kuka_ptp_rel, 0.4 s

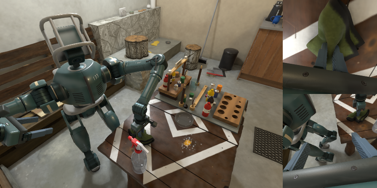R joints 131 76 -105 101 -20 96 -66, 326 -257 340, -25 79 -56, 95 30 0, 92. L joints 113 34 -126 111 -79 63 -101, 419 146 32, 1 0 -100, 18 -98 0, 12. Torso joints 240. Base. Camera 864 -181 784, -62 47 -63, 62 78 -3

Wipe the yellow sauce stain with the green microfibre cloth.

R: PTP_REL {A1 -0.21, A2 0.15, A3 -0.14, A4 0.19, A5 -0.17, A6 -0.16, A7 -0.26}
L: PTP_REL {A1 3.21, A2 3.89, A3 1.94, A4 -7.39, A5 4.55, A6 6.27, A7 -11.38}
L: GRIP(6.1)
SET_torso({t1 2.3})
